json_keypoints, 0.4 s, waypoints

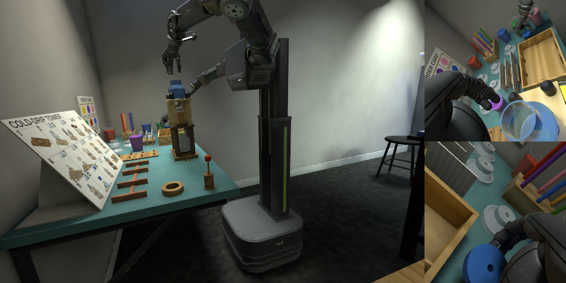R 491 -578 816, 0 0 -100, 100 -6 0, 48, tips 13 8 104, 20 68 105, 5 68 105, -8 34 50, -18 33 45. L 454 51 1151, -2 -1 -100, -41 91 0, 64, tips 12 -1 105, 20 -77 106, 5 -77 106, -8 -33 55, -18 -33 50. Base. Camera 569 1002 1032, -27 -93 -24, -95 29 -7
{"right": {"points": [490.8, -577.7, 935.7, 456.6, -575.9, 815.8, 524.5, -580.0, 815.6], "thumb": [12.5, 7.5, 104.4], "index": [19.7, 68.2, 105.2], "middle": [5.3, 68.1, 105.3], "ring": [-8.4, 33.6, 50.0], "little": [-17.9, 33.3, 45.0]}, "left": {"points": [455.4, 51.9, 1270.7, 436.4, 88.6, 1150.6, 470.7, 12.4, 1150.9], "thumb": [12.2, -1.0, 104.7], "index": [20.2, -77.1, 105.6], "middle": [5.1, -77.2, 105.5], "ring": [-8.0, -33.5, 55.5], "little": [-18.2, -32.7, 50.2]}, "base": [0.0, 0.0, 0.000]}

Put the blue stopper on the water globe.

{"right": {"points": [483.2, -484.2, 1012.2, 455.9, -485.0, 892.3, 509.5, -483.9, 892.1], "thumb": [13.0, 23.0, 102.7], "index": [18.8, 60.4, 104.5], "middle": [5.3, 59.1, 103.5], "ring": [-8.4, 35.4, 46.9], "little": [-17.9, 34.3, 43.5]}, "left": {"points": [449.2, 153.2, 1240.4, 430.5, 189.7, 1120.3, 464.5, 114.3, 1120.6], "thumb": [12.3, -1.6, 104.7], "index": [20.2, -77.3, 105.5], "middle": [5.1, -77.7, 105.5], "ring": [-8.0, -33.5, 55.6], "little": [-18.0, -32.7, 50.3]}, "base": [0.1, -0.2, 0.000]}
